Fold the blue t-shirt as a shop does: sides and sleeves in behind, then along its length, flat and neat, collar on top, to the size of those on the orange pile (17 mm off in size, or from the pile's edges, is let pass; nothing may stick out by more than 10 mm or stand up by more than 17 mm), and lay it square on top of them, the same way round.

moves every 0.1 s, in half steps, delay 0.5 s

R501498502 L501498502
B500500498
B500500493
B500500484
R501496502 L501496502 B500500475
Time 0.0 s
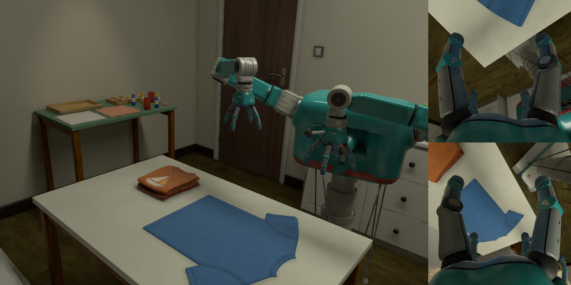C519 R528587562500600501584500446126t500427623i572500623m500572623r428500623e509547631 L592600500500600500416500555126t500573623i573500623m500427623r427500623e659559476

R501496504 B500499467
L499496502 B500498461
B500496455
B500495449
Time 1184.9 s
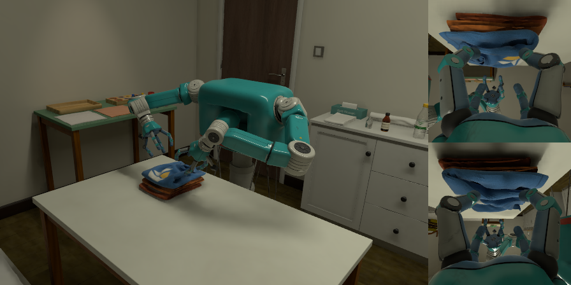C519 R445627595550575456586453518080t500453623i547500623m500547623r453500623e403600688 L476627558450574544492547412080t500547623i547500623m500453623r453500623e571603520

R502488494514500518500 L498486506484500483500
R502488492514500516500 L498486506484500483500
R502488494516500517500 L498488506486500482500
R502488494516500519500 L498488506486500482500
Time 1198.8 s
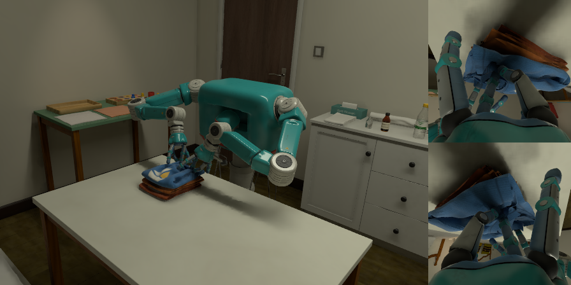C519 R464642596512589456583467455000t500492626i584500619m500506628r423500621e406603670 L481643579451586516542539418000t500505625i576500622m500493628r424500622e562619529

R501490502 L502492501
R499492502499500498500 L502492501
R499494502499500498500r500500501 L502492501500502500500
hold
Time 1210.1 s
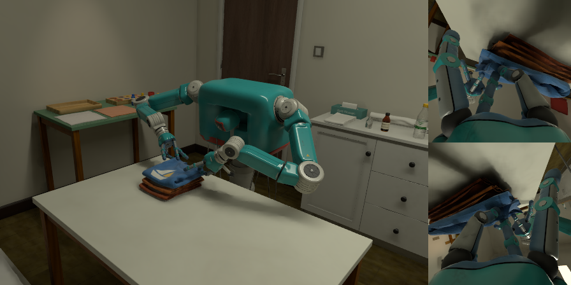C519 R459642606551564442566428479001t500492625i584500618m500506628r420500620e406607705 L488643577442566547523569432000t500506624i580500620m500493627r420500620e586627531

R496494505i503500497 L507494498t500499500
R493494509i503500497 L510496494
R493496510 L511496491
R491494510 L511494491e514488494
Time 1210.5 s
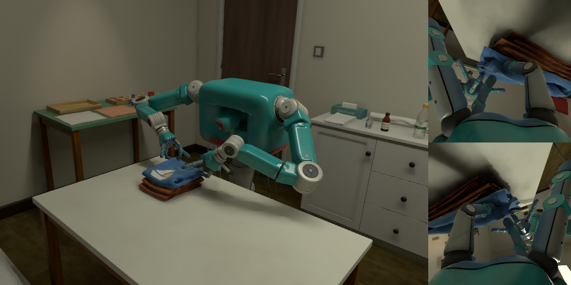C519 R460641605551564442566428479023t500481623i594500611m500518622r406500610e406607704 L488642578442566547523569432022t500518623i595500610m500483622r408500612e585627531

R489492509 L511492491
R489490511 L513488491
R489488511 L513486491
R491484510 L511482491
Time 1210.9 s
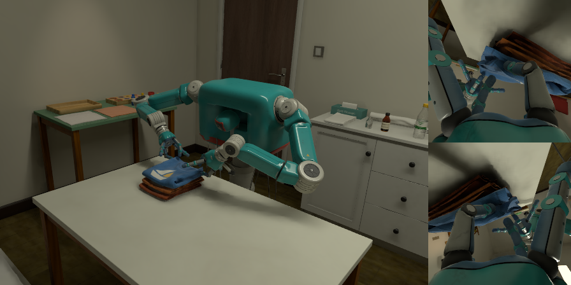C519 R459640606551564442566428479023t500482623i593500611m500518623r404500608e406606705 L489641577442566547523569432023t500518623i596500608m500482623r404500608e586626531

R492482508502500501500 L508482492
R491482504505498505500 L505482491495502496500
R488484499507496510500 L501482490490504491500
R487486496509494513500 L497484489488504490500
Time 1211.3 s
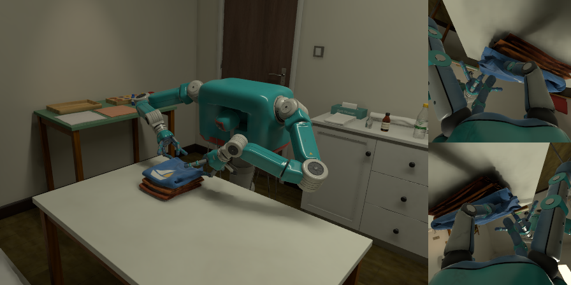C519 R457639608551564442566428479022t500482623i593500612m500518623r404500608e406604708 L491640575442566547523569432022t500518623i596500608m500482623r404500608e589624529

R488486497510494515500 L497484489488504490500
R489484495510496515500 L498484491488504490500
R489484495509496513500 L496482491488504490500
R490486493509494513500 L494484490488504490500
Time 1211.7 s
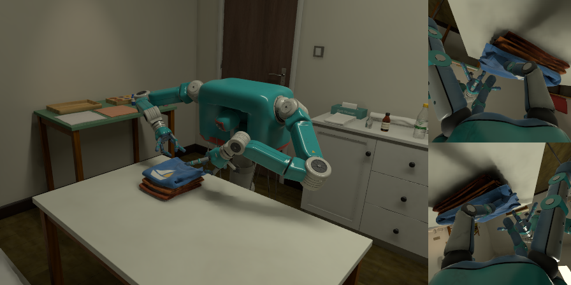C519 R455636610550565443567429478022t500482623i593500612m500518623r404500608e405600710 L493637573443568546524568430022t500518623i596500608m500482623r404500608e590621528

R490486493511494513500 L494484490488504490500
R492484492511494513500 L494484492486504490500
R492486492509494513500 L494484492486504490500
R493486490508494515500 L493484490488506490500
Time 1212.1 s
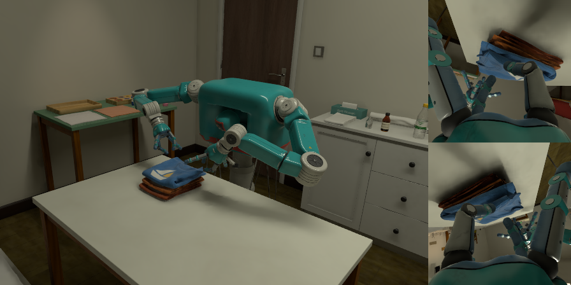C519 R452633609545574450575439476022t500482623i593500612m500518623r404500609e403596704 L493634570450576542526559424022t500518623i596500608m500482623r404500608e585615524

R494486490508492515500 L493484490489506489500
R493484488509490513500 L492484492489508489500
R493486488511490513500 L491484493488510490500
R494486486510488515500 L490486491486510490500
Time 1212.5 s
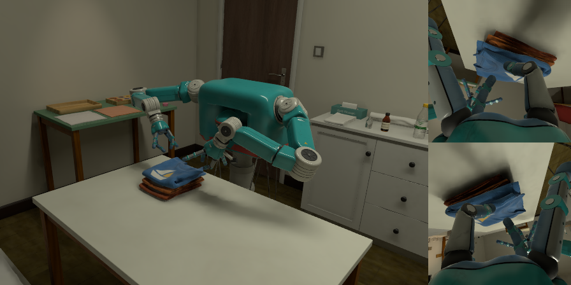C519 R449631608539582458582448475022t500482623i593500612m500518623r404500609e402593698 L491631568457583535528550418022t500518623i596500608m500482623r404500608e578609522

R496486484508488515500 L490486493487510488500
R496486486509488513500 L487486494489510489500
R494486486511488513500e503476459 L485486494488510490500
R497486482510488515500 L485486494486510490500
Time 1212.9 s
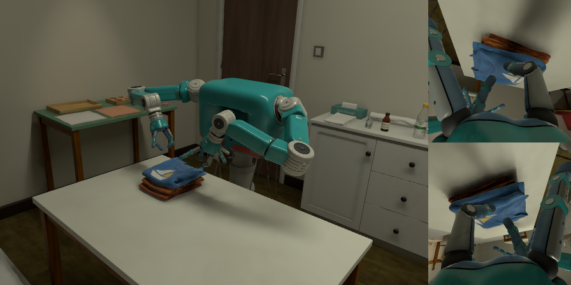C519 R448628605533588466588459478022t500482623i593500612m500518623r404500609e401590690 L490628566466589530527540412022t500518623i596500608m500482623r404500608e571604521

R497486481510488515500 L485484496486510490500
R497486482509488513500 L482486497489510489500
R497486482509488513500 L482486497489510489500
R497486481510488515500 L480486497486510490500
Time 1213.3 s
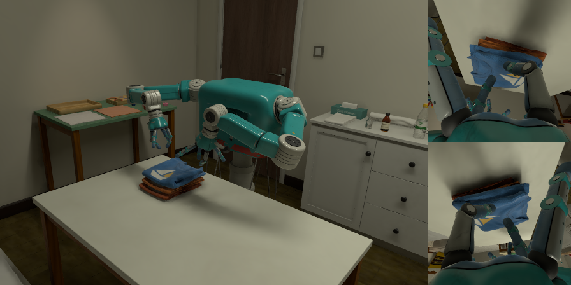C519 R446626602525594476594470483022t500482623i593500612m500518623r404500609e401586680 L487626563475594523523529407022t500518623i596500608m500482623r404500608e563598521

R500486479510488515500 L480486497486510490500
R500488479509488513500 L482488497488510490500e467472514
R499488481507490510500 L482488499490508491500e470466512
R500488484506490510500 L484490500492508492500e474466511
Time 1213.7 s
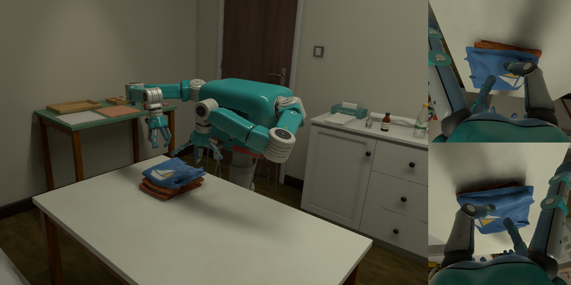C519 R445623598517597485598481491022t500482623i593500612m500518623r404500609e403582671 L484623562485598515517518403022t500518623i596500608m500482623r404500608e554593523

R499492487506492510500 L488492499491506493500e478470511
R501492488504494507500 L492492498493504496500e488474507
R502494492503496505500 L494494500497504497500e490482506
Le495488503
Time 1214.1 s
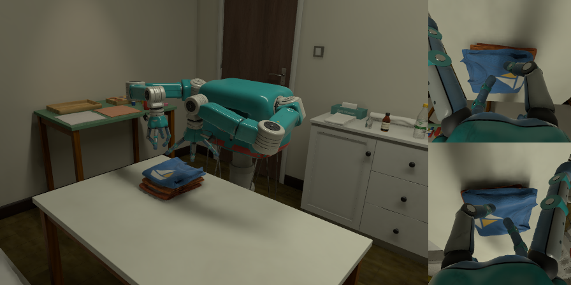C519 R444621594508600494600492499022t500482623i593500612m500518623r404500609e406578661 L479621561494600507511507401022t500518623i596500608m500482623r404500608e545587526

hold
hold
hold
Lt500503501i499500501m500498501r501500501
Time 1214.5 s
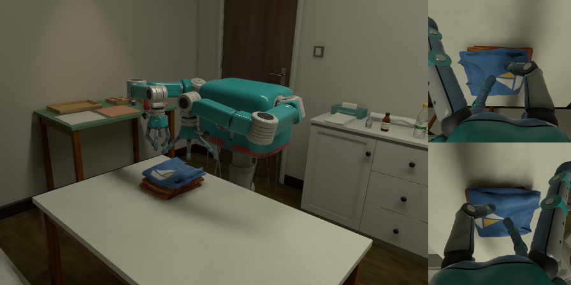C519 R444620591502600499600498505022t500482623i593500612m500518623r404500609e409575655 L477620560499600501506501400022t500518623i596500608m500482623r404500608e541580528

Lt500516505i494500506m500485505r507500506
Lt500535505i485500511m500465505r515500511
Lt500545500i480500513m500452500r521500513
Lt500541495i482500510m500458496r518500510
Li488500506
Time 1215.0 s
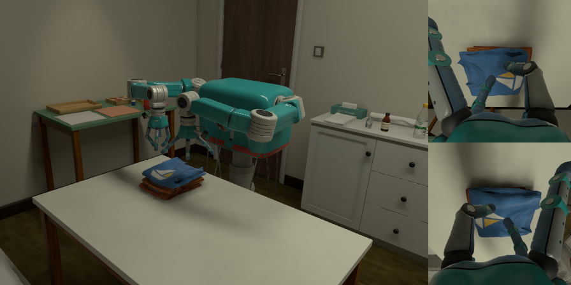C519 R444620590500600500600500506022t500482623i593500612m500518623r404500609e409575654 L476620560500600500505500400022t500518623i596500608m500482623r404500608e540578528

hold
hold
hold
Rt500498502i502500498m500503502r501500501 Lt500499500
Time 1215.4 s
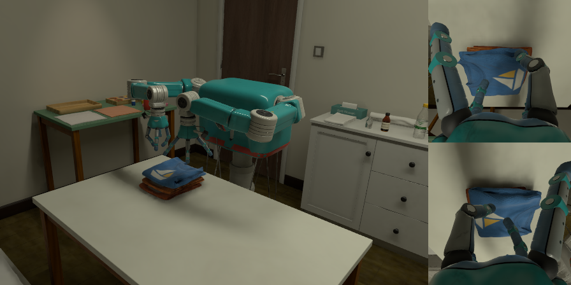C519 R444620590501600500600499506022t500482623i593500612m500518623r404500609e409575654 L476620560500600500505500400081t500548629i585500617m500454629r416500618e540578528

Rt500485505i497500502m500516505r506500505
Rt500466505i489500507m500535504r515500510
Rt500455501i484500510m500547500r520500513
Rt500459495i486500507m500542495r518500510
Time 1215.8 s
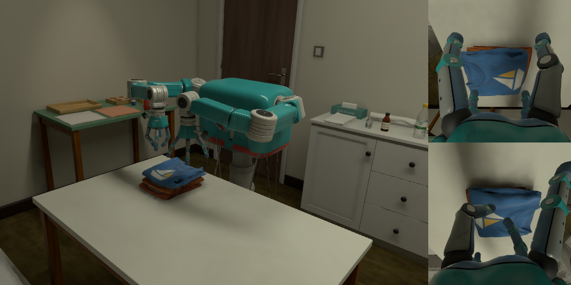C519 R444620590501600500600499506022t500482623i593500612m500518623r404500609e409575654 L476620560500600500505500400126t500573623i573500623m500428624r426500623e540578528

Rt500476495i492500503m500527495
Rt500489496i498500500r506500503
Ri501500498
Ri503500497
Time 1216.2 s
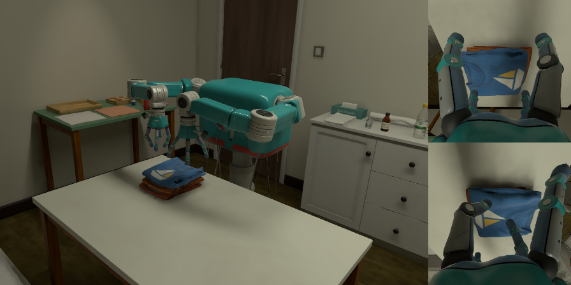C519 R444620590501600500600499506050t500468627i587500616m500531627r409500613e409575654 L476620560500600500505500400126t500572623i573500623m500428624r427500623e540578528

Rt500511500i495500497m500491500r509500500 Lt500491500i491500500m500508499r509500500
R499498502497500497500t500513500i491500497m500488500r513500500 L502498501501500502500t500488500i488500500m500512499r513500500
R498498501493500494500t500512500 L501498498504500507500t500489500i489500500r512500500
R497500503492500492500t500508500i492500499m500491499r510500500 L501500496507500510500t500492499i490500499m500510499r511500499
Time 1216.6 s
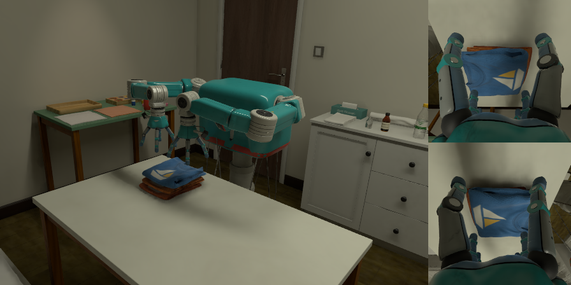C519 R444620590501600500600499506126t500428624i570500626m500572624r426500623e409575654 L476620560500600500505500400126t500572623i573500623m500428624r427500623e540578528

R497502503491500489500t500506500i489500500m500490500r511500500 L502502494511500511500t500494500i489500500m500512500r511500500
R495502503489500487500t500505500i488500500m500489500r511500500 L502502494513500514500t500495500i489500499m500513500r512500500
R495504503486500484500t500505500i490500500m500489500r510500500 L502504494514500516500t500495500i490500500m500506500r506500500
R495504503484500483500t500506500i496500500m500496500r504500500 L502504492514500516500t500494500i495500500m500505500r505500500
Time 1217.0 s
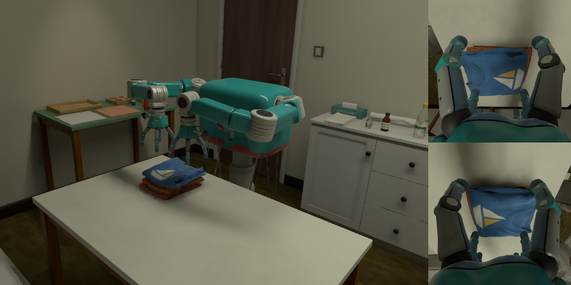C519 R444620590501600499600499506116t500436624i564500625m500565624r435500624e409575655 L476620560499600501505501400117t500565623i565500624m500435624r434500624e541579528

R495506505484498483500t500507500i497500500m500496500r503500500 L502504492516500517500t500492500i497500500r503500500
R495506505484498483500t500498500i495500500m500496500r505500500 L502506494516498519500t500501500i495500500m500507500r506500500
R495506503484500483500t500503500i486500499m500486499r514500499 L502508494516498519500t500496500i486500499m500515499r515500499
R495506503484500481500i499500500m500499500r501500500 L502508494516500519500i499500500m500501500r501500500
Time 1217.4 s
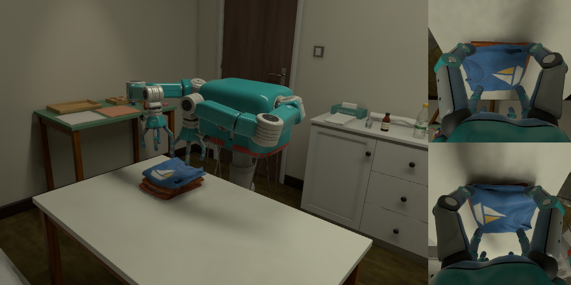C519 R443620590510599492599491506095t500445623i553500623m500554624r447500623e406578660 L476620559490599509505509401095t500556623i553500623m500448623r448500623e546582525

R495508503484500481500t500507499i494500499m500493499r506500499 L502508494516500517500t500492500i494500500m500506500r507500500
R495508503484500483500t500502500i507500500m500506500r494500500 L502508494516500517500t500499500i507500500m500493500r493500500
R495508503484500483500 L501508496516500519500
R495508503484500483500 L503508497516500519500t500502500m500494500r494500500
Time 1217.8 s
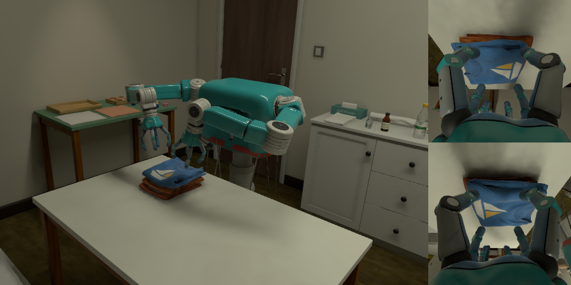C519 R441622590523595480597478509083t500451624i547500623m500548624r453500623e404584669 L475622557477595520503521402083t500549623i547500623m500453623r453500623e554588522

R497510503484500483500t500499500 L503508497516500519500i503500500
R497510503484500481500i501500500 L503510497516500517500
R497510503486500484500 L501510496514500516500
R497510503485500486500 L501510496514500516500
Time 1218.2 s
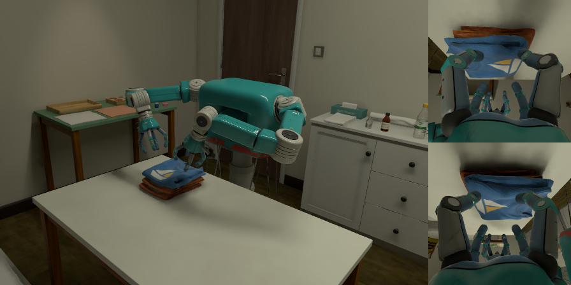C519 R440624590536588469593466512073t500455623i541500623m500541623r459500623e402590676 L475624556465588532500534406072t500545623i541500623m500459623r459500623e562594520

R497510503485500486500 L503510497512500516500
R497512503488500484500 L502512499512500516500
R499512502488500484500 L501512498514500516500
R499514502487500486500 L501514498513500514500
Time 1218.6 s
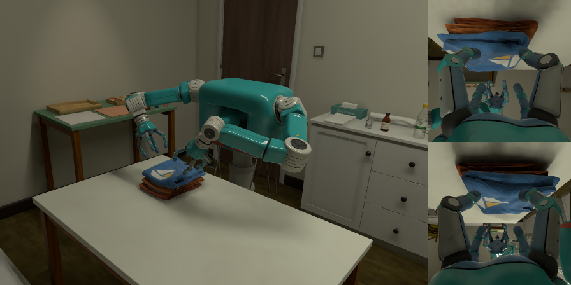C519 R439626590547578458588455516080t500453623i547500623m500546623r454500623e402597684 L475626555453578542494544411080t500547623i546500623m500454623r454500623e569602521

R498514501487500486500 L502514499513500514500
R499512502487500486500 L502512501513500514500
R501512502489500489500 L502510501511500511500
R499510502492500492500 L502510501507500510500
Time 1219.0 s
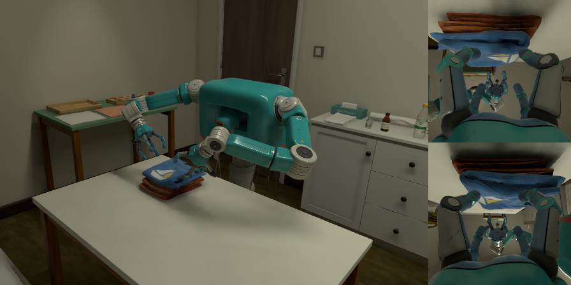C519 R439629591554568451583449521080t500453623i547500623m500547623r454500623e404603689 L475629554445569548489551415080t500547623i547500623m500454623r454500623e575609522

R499506502494500492500 L500508500506500510500
R499504502493500494500 L502504501507500506500
L502502501
R502500501499500498500
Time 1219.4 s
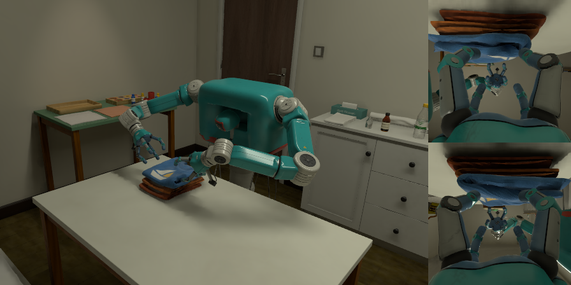C519 R438632591562555445576441527080t500453623i547500623m500547623r454500623e406611693 L475632554438555555482559421080t500547623i547500623m500454623r454500623e579616525

R502498501
hold
L501496502499500502500
hold
